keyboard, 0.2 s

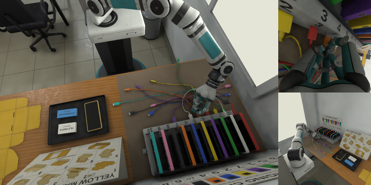R 294 752 214, -36 69 -62, -92 -16 36, 1, tips 0 -9 150, 27 -8 142, 7 0 149, 0 9 150, -4 0 149. Base. Camera 1599, -2 92 39, 100 2 0

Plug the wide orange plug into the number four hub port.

> d1 f1 s1 k1 j1 z19
